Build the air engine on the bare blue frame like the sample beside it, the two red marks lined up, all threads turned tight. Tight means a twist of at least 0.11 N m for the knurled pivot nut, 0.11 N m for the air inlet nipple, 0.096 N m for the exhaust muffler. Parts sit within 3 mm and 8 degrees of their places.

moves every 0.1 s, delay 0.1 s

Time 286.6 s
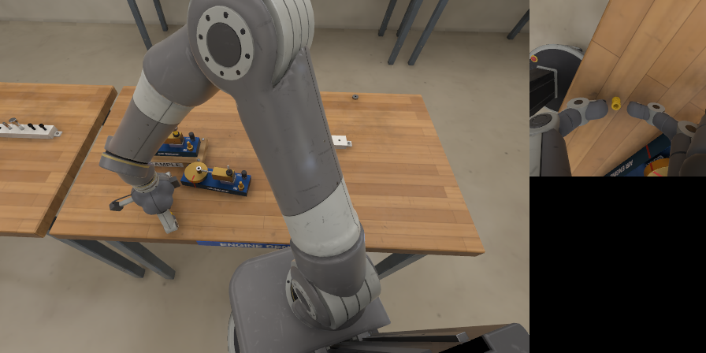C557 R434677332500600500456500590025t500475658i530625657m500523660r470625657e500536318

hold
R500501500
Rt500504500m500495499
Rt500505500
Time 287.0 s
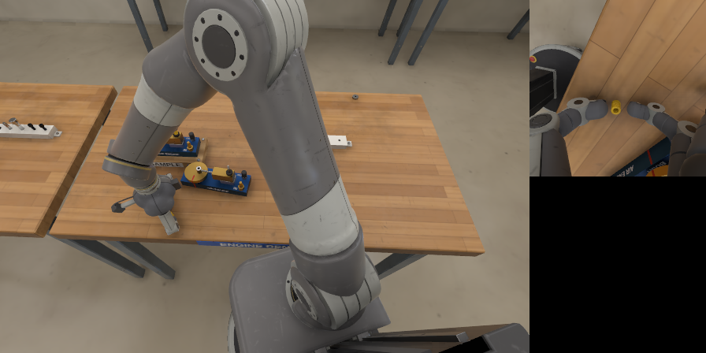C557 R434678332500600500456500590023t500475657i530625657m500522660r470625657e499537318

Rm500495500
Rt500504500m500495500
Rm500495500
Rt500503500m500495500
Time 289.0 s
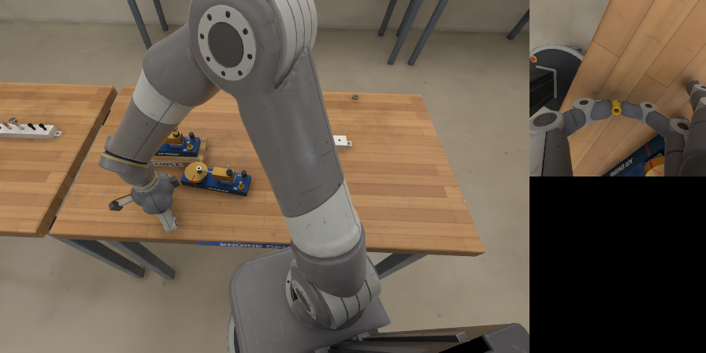C557 R435672333500600500456500590009t500481658i530601673m500513660r470601673e503534316

R518480516
R524478520
R529476523500499499500
R533475525
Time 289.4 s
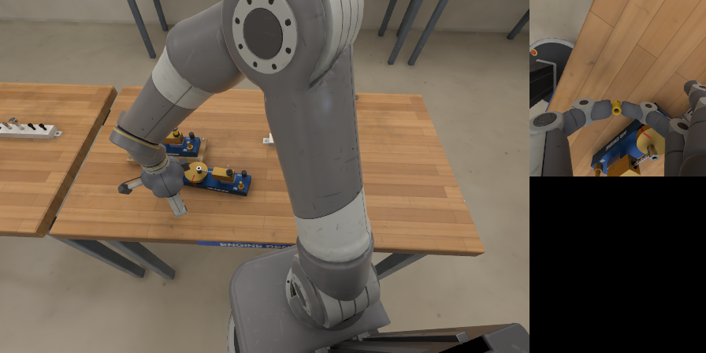C557 R445664341500600500455500589009t500481658i530601673m500513660r470601673e513529311

R535474525499499500500
R536475523
R536477520500499499500
R534480518
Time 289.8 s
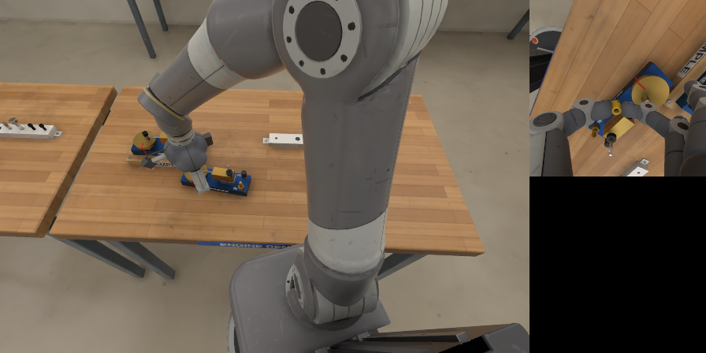C557 R460652351499600500454500589009t500481658i530601673m500513660r470601673e522524302

R531484515500499499500
R527487512
R522492509
R517497507
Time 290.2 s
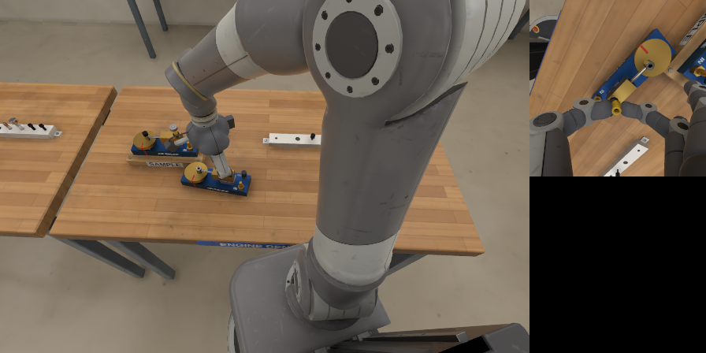C557 R472647357500600500453500588009t500481658i530601673m500513660r470601673e526522295

R510500504
R504500501
hold
hold
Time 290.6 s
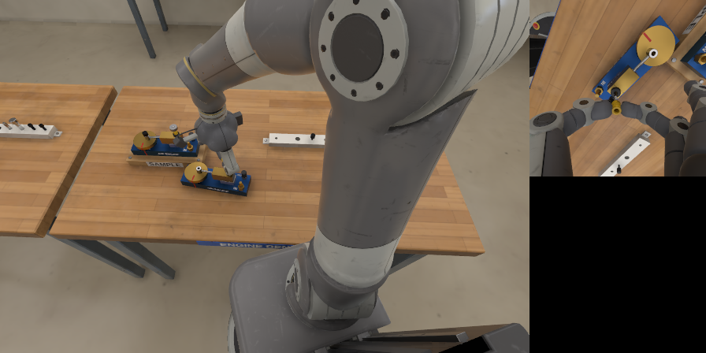C557 R475646358500600500453500588009t500481658i530601673m500513660r470601673e526522294

R503505501501500501500
R506510502502500502500
R505511502501500502500
R501509501
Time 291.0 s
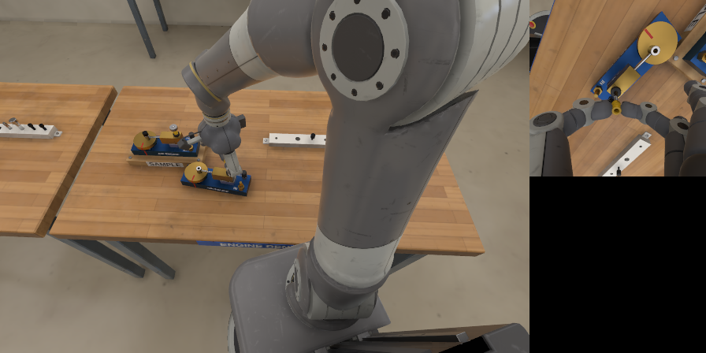C557 R477650359498600501453498588009t500481658i530601673m500513660r470601673e527522295

R500506500
R500504500
R501504500
R500504500
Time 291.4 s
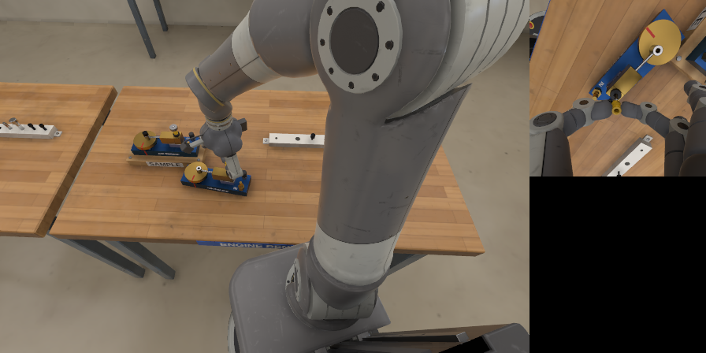C557 R477652359498600501453498588009t500481658i530601673m500513660r470601673e527522297

R500502500
hold
hold
R500502500
R500504500
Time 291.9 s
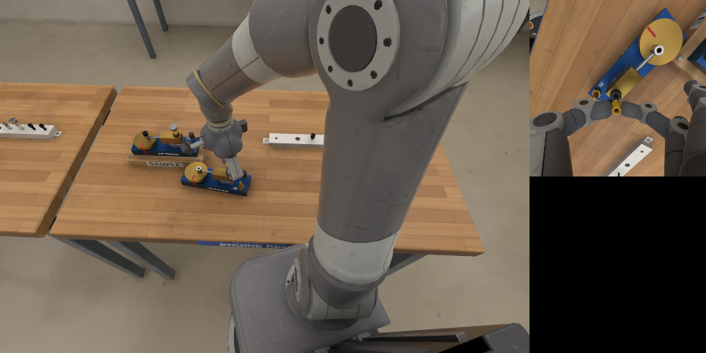C557 R477653359498600501453498588009t500481658i530601673m500513660r470601673e527522297

R500505500
R500504500
R500503500
R500502500
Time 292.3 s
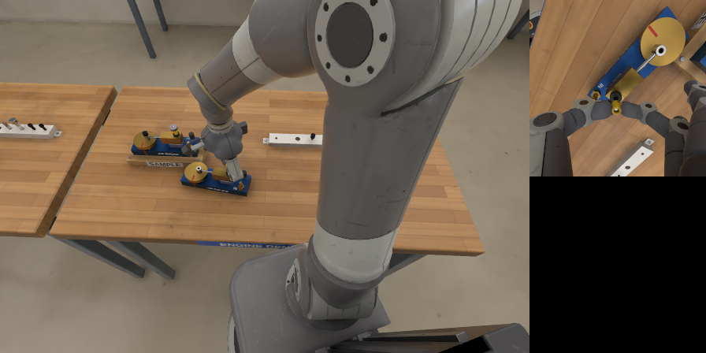C557 R477655359498600501453498588009t500481658i530601673m500513660r470601673e526523299

hold
hold
hold
R500505500
R500509499
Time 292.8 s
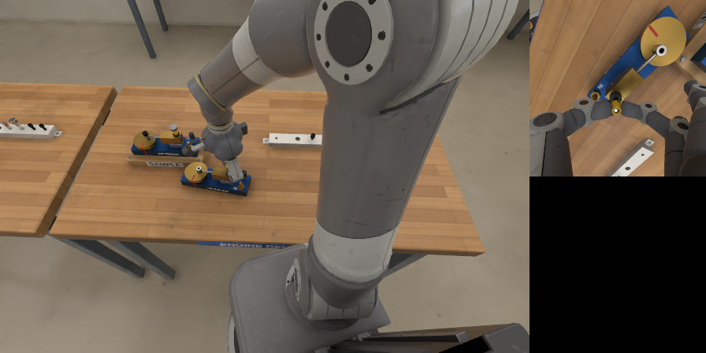C557 R477656359498600501453498588009t500481658i530601673m500513660r470601673e526523300

R500509500
R500506500m500496498
R501503500501499500500t500501500m500499500
R500501500501498500500t500499500m500501500
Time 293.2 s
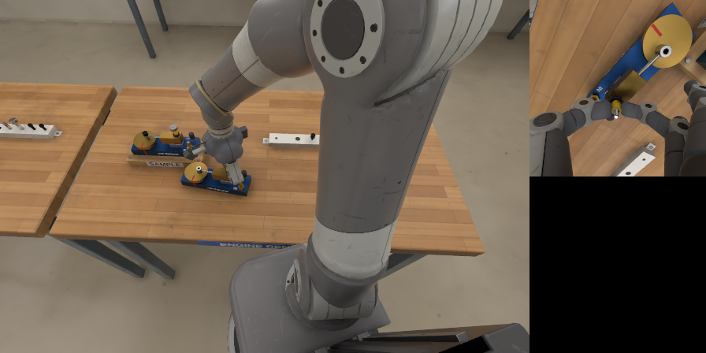C557 R477659358498600501453498588009t500481658i530601673m500513660r470601673e526524301

R500500500t500498500m500502500
Rt500496500m500503500
Rt500495500m500504500
Rt500494500i500511493m500508500r500512493
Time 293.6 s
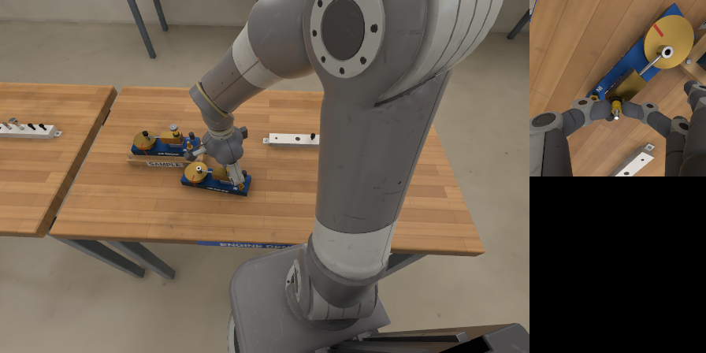C557 R477659358498600502451497587014t500479658i530601673m500516660r470601673e526524301

Rt500497500i500515490m500506500r500518489
Ri500516490r500519488
R500499500i500511493r500512491
R500488500t500495501i500508494m500506500r500507494
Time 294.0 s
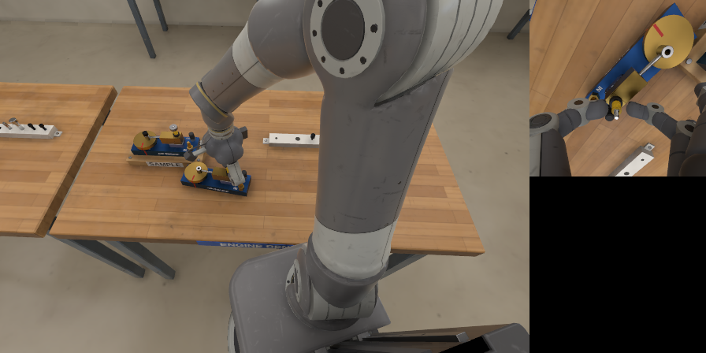C557 R477659358498600502451497587024t500475658i530617663m500522660r470620662e526524301

R499475502500499500500i500506495r500504496
R498466507500497500500t500496500
R495462514499494500500r500505496
R491465526499491500500
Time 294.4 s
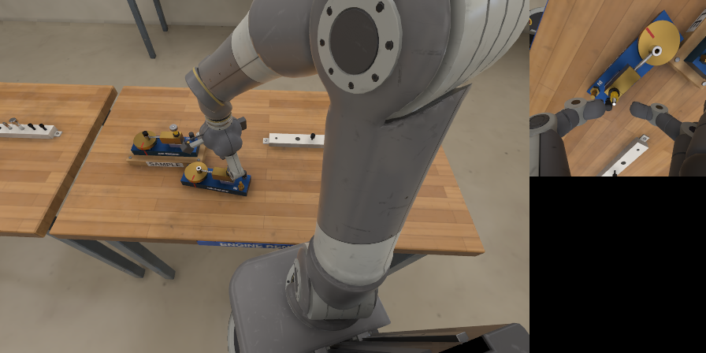C557 R476645362498600502447497585034t500471658i530624658m500528660r470621660e527522294

R488470535500488499500i500501499
R486477542500486499500r500501499e502509535
R485483545499485499500
R485488547500486499500
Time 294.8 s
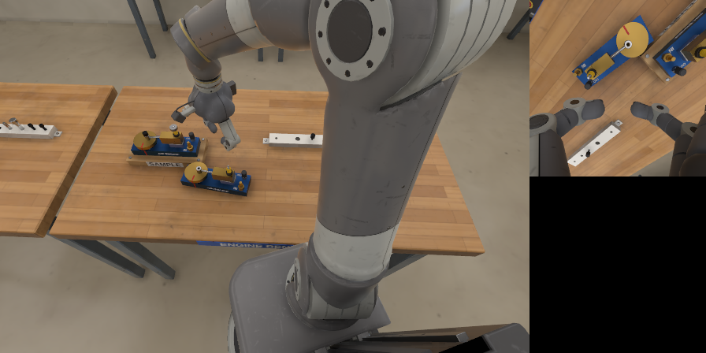C557 R471635377498600501433498574034t500470657i530625657m500528660r470625657e527526308

R484492547500486499500
R485495547500486500500
R486497548501487500500
R487498548501487500500
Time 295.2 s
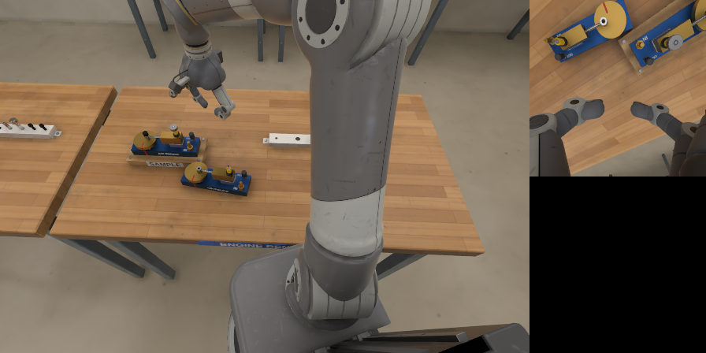C557 R464631398499600500418499558034t500470658i530625657m500528660r470625657e524535327

R487499548501487500500
R487501548501488500500
R488502547501489500500
R489503544501490500500
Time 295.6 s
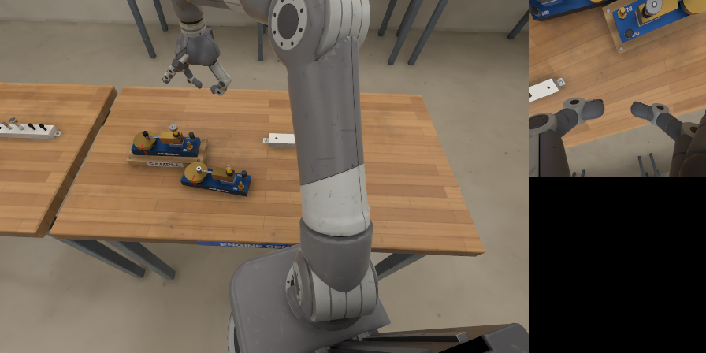C557 R458631422500600499408500539034t500470658i530625657m500528660r470625657e517550343

R490504540501492500500
R492505534501493500500
R493507528501494500500
R496505517
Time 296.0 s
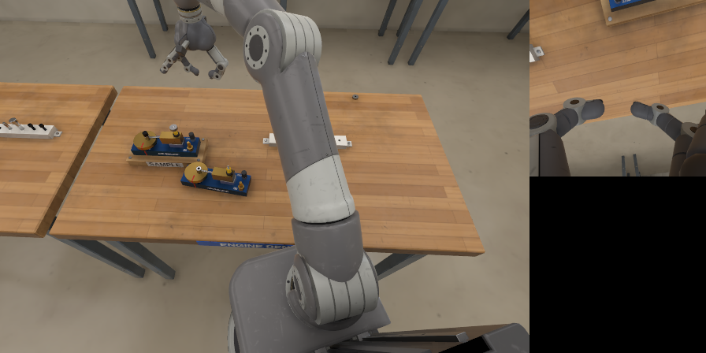C557 R454633436500600499404500529034t500470658i530625657m500528660r470625657e507567354

R499502506501499500500
hold
hold
hold
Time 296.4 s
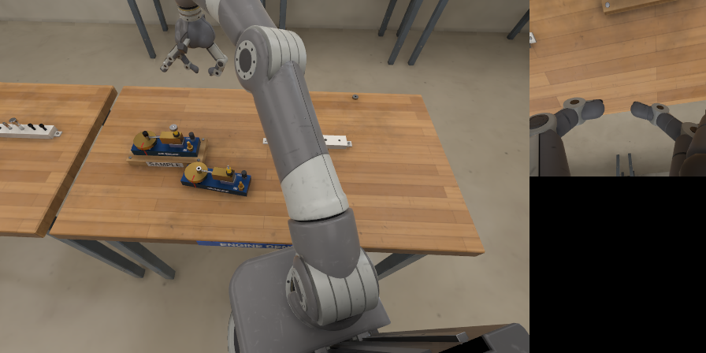C557 R454634439500600500404500527034t500470658i530625657m500528660r470625657e506568355

B497500493
B490500480
R502499500 B482501464
R503499500 B475501450
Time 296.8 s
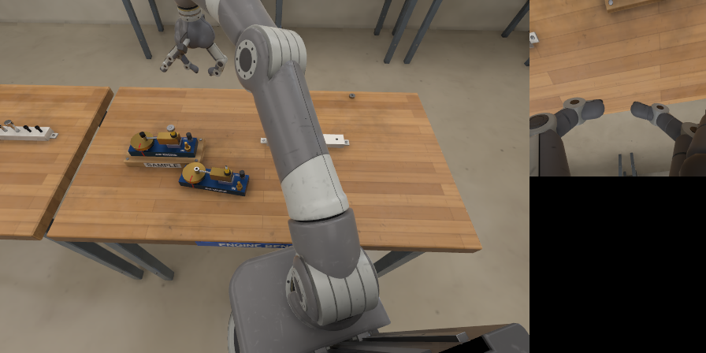C557 R454635438500600500404500527034t500470658i530625657m500528660r470625657e508568353

B470502440
R500499500500500500500 B467502434
R501499500 B466502433
B468502436
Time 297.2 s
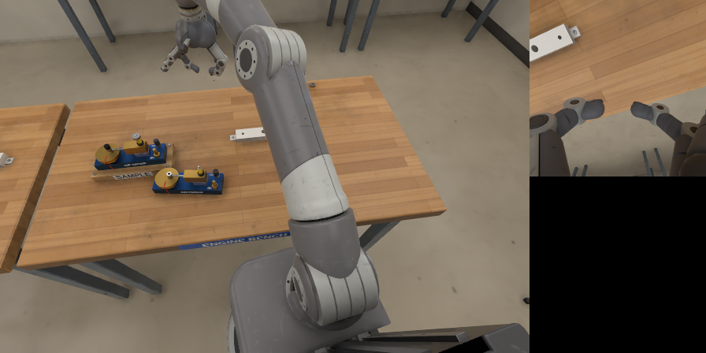C557 R454634439500600500404500527034t500470658i530625657m500528660r470625657e508569353

B471502443
B476501454
B484501469
R498500499 B492500484
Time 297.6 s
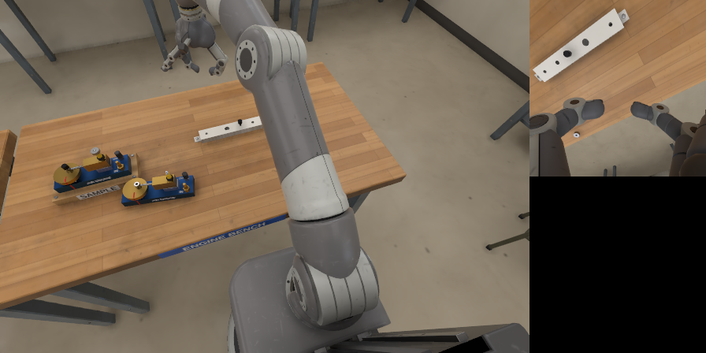C557 R454634439500600500404500527034t500470658i530625657m500528660r470625657e505568355

R498501501 B503500491
R498501500 B517500484
R500501502 B532499470
B545498457
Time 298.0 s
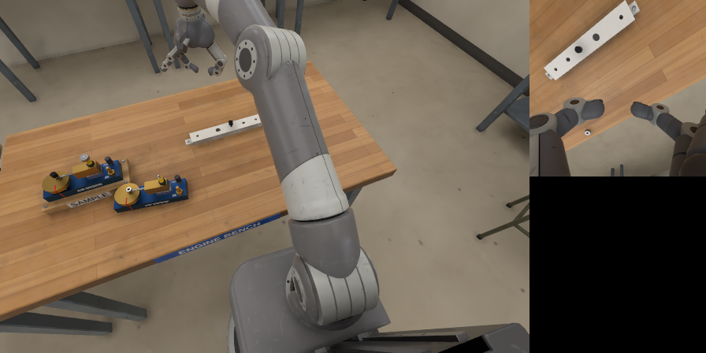C557 R454634439500600501404500527034t500470658i530625657m500528660r470625657e506568355

B552498451
R501501501 B553498451
B549498454
B541499462
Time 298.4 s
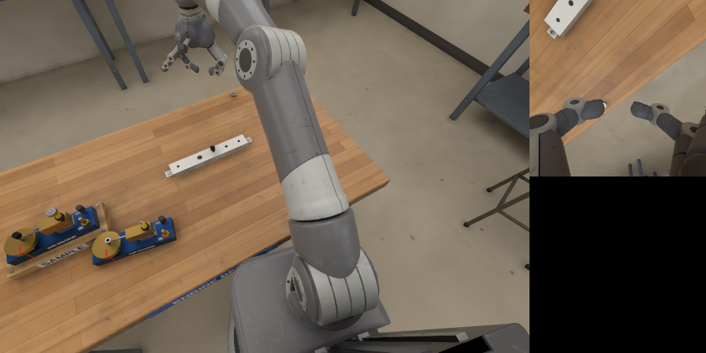C557 R454635439500600500404500527034t500470658i530625657m500528660r470625657e507568357

R500499499 B528499474
R498498497 B512500488
R498497496
R499498497
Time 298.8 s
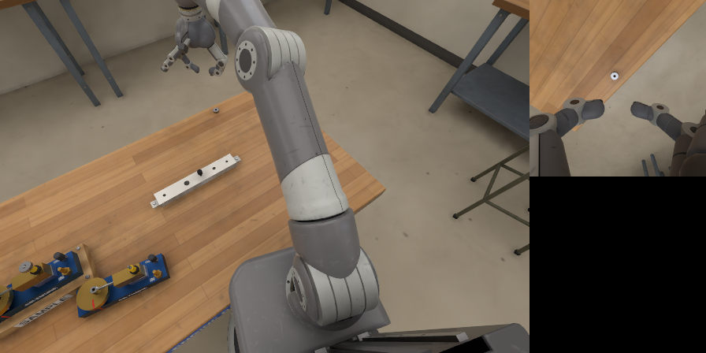C557 R454634439500600500404500527034t500470658i530625657m500528660r470625657e505569355

hold
hold
hold
hold
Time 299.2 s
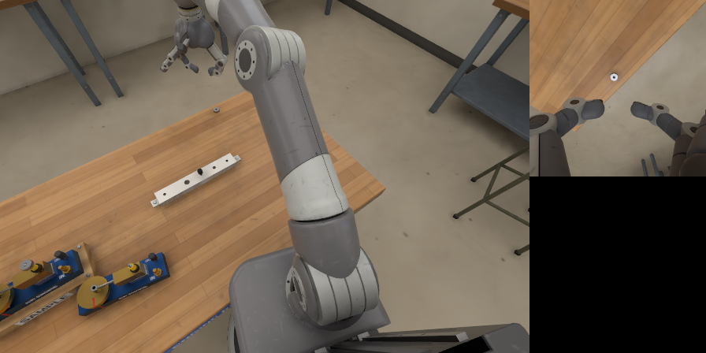C557 R454634439500600500404500527034t500470658i530625657m500528660r470625657e505568354

hold
R500500500
hold
R500501500
R501511501
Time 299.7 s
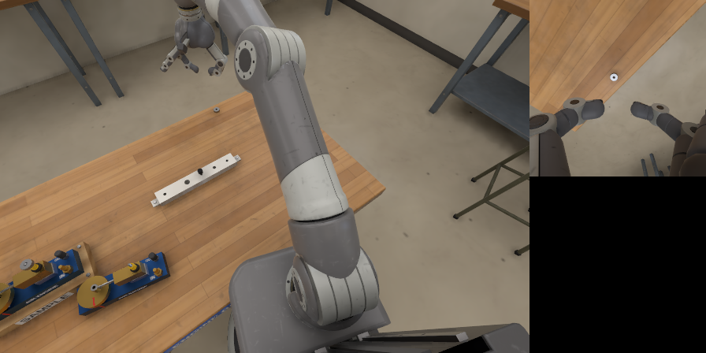C557 R454635439500600500404500527034t500470658i530625657m500528660r470625657e505568355

R501523501
R501531502
R502535503
R502535503
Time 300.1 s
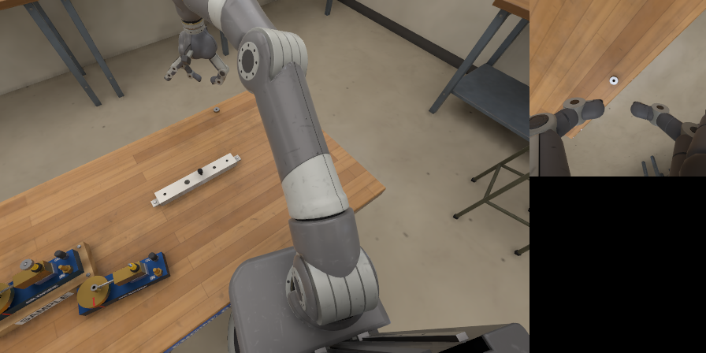C557 R454647440500600500404500527034t500470658i530625657m500528660r470625657e507571357

R501533502
R501530502
R501526501
R502522501
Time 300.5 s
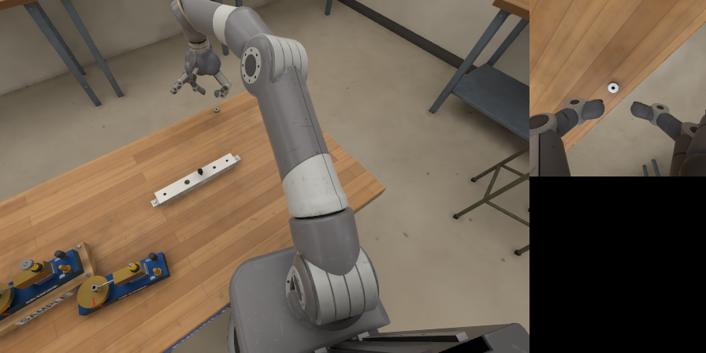C557 R455662440500600500404500527034t500470658i530625657m500528660r470625657e508575359

R501517502500501500500
R501509501
R500503500
hold
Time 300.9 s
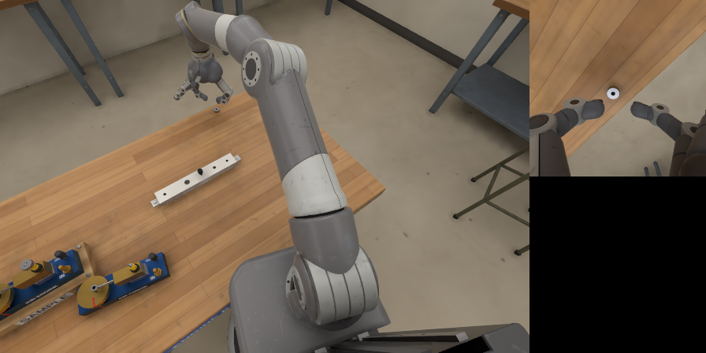C557 R455666441500600500404500528034t500470658i530625657m500528660r470625657e508577360

hold
R503508500
R505516500
R505520501
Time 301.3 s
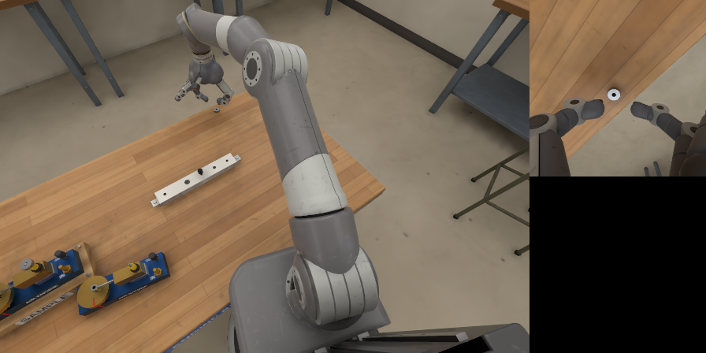C557 R456669441500600500404501528034t500470658i530625657m500528660r470625657e508578361

R503518501
R501516500
R500514499
R500511500
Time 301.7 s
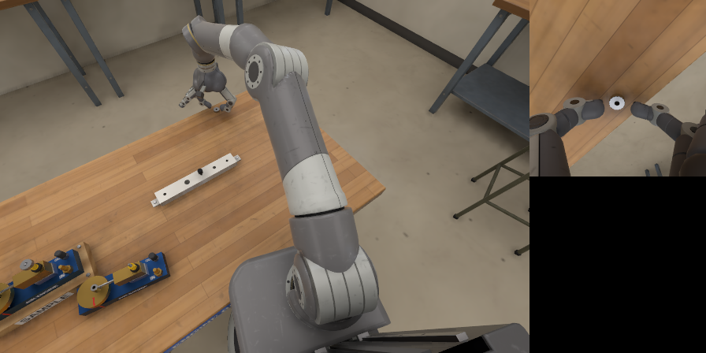C557 R457677441500600500404501528034t500470658i530625657m500528660r470625657e509581362

R500507500
R500503500
hold
Rt500504500m500496500
Rt500505500m500495500
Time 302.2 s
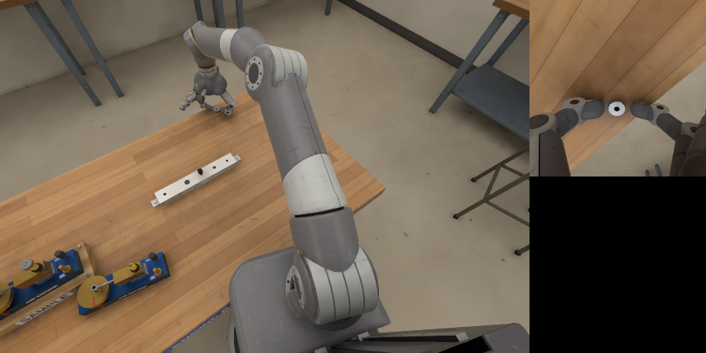C557 R457679441500600500404500528034t500470658i530625657m500528660r470625657e509581362

Rm500495500
Rt500503500m500495500
Rt500503500m500495500
Rm500495500
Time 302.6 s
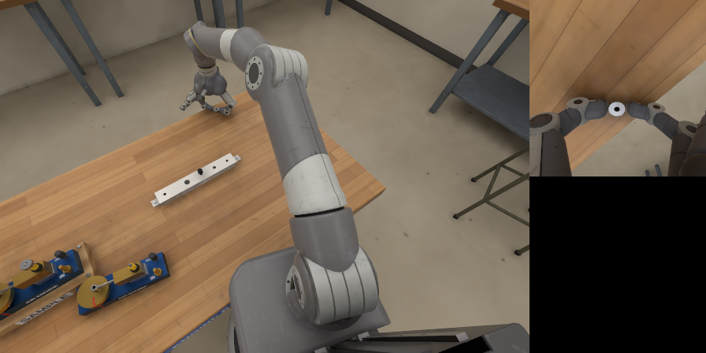C557 R457679441500600500404500528024t500475658i530625657m500522660r470625657e509581362

Rt500503500m500499500
Rt500500499i500499501m500498499r500499501
Rt500501499i500493506m500496498r500494505
Rr500493506
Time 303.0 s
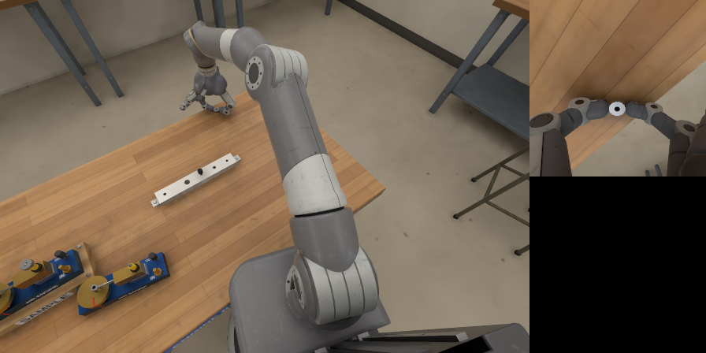C557 R457679441500600500404500528021t500476658i530624657m500520660r470624657e509581362

Rt500503499i500493506m500495498r500493506
Ri500492506r500492506
Ri500492506r500492506
Ri500492506r500492505
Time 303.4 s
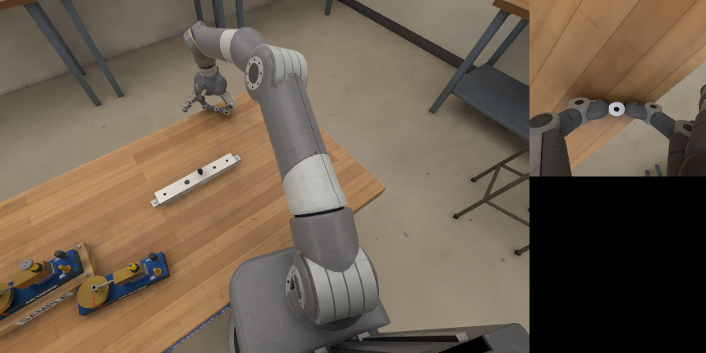C557 R457679441500600500404500528020t500476658i530615665m500519659r470615665e509581362

Ri500493505r500493505
Ri500495503m500495499r500494504
R500497500i500499501r500494503
R500494500t500503499i500499500r500497501
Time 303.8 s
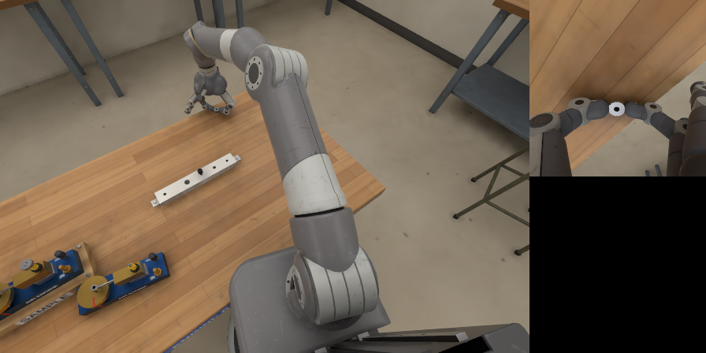C557 R457679441500600500404500528019t500476658i530607671m500519660r470607671e509581362

R500492500m500495498r500498501
R499491499i500500499r500496502e505497499
R494490492i500497501e504492497
R488491483i500495503e500485493
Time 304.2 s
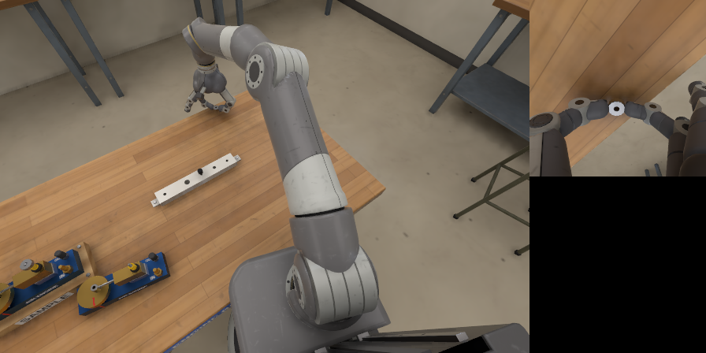C557 R456675439500600500404500528019t500476658i530606670m500519660r470601673e510579361

R482491475i500494503e498481489
R479491470500499500500
R476490464
R474489459
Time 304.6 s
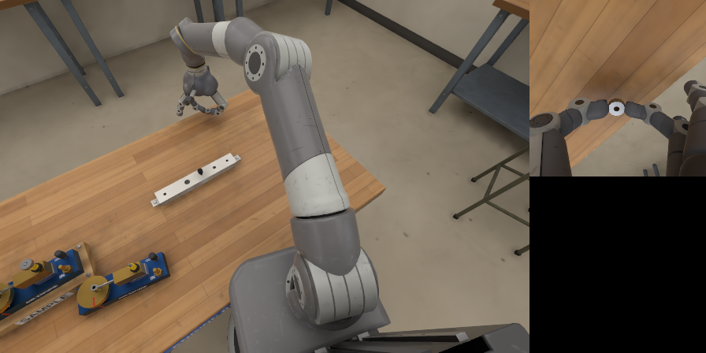C557 R446671426500600500404500527019t500476658i530600674m500519660r470600674e508570356

R474490456
R476491456
R477491455
R478490454
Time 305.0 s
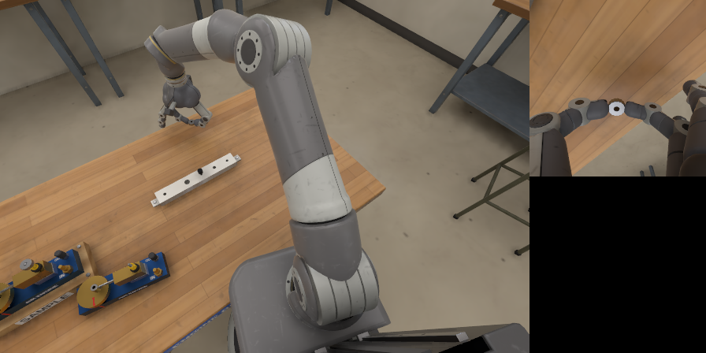C557 R437667409500600501404500527019t500476658i530600674m500519660r470600674e506559348

R480490453
R482490453
R483491452499499500500
R484491452e499484483
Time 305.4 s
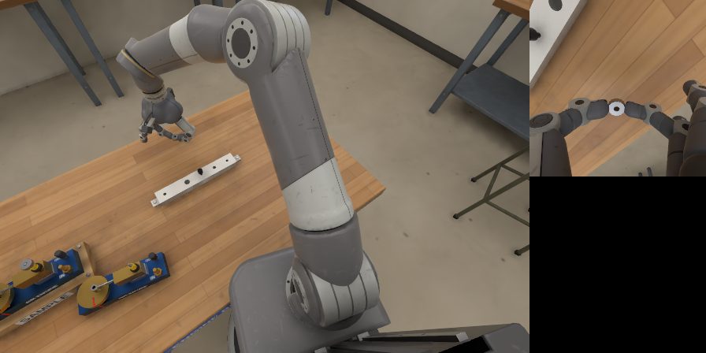C557 R427662386500600500404500526019t500476658i530600674m500519660r470600674e503550339

R486491452e499484483
R488490452e498484481
R489490450e499484479
R491491449500499500500e499485479
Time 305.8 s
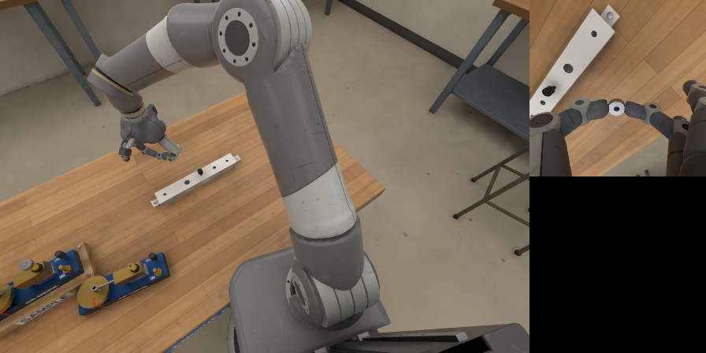C557 R422659366500600500403500526019t500476658i530600674m500519660r470600674e502543330

R493491450
R494491450
R496490450
R498490450
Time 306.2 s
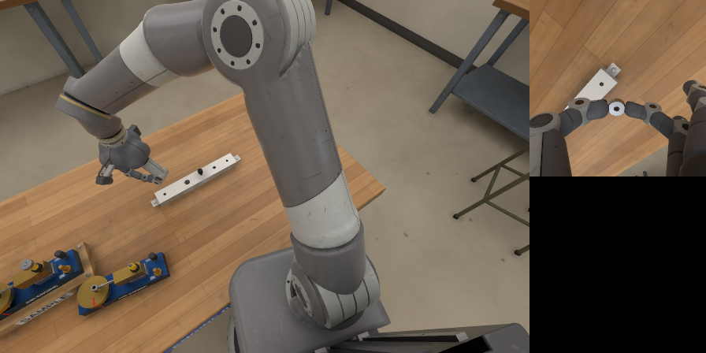C557 R418654341500600501403500525019t500476658i530600674m500519660r470600674e502536320

R501491450499499500500
R503491449
R504491450
R506491450
